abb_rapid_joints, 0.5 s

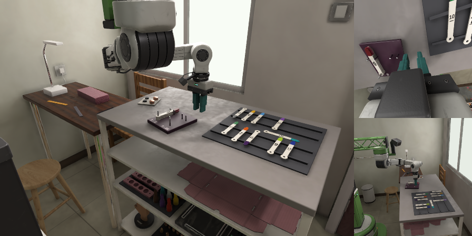R joints -71 76 93 122 -76 -95 -45, 667 55 942, 0 1 -100, -11 -99 -1, 24. Torso joints 439. Base. Camera -81 -412 1321, 71 56 -44, 61 -79 -1
MoveAbsJ [-70.9,76.2,93.5,122.4,-76.0,-94.7,-44.8], vmax, fine, tool0;
g_MoveTo 23.9;
Set_torso [439.3];
Set_base [0.0,0.0,0.0];

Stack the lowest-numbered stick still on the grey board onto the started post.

MoveAbsJ [-50.4,73.4,90.9,119.3,-75.1,-97.0,-64.9], vmax, fine, tool0;
Set_torso [437.8];
Set_base [-0.1,0.0,0.0];
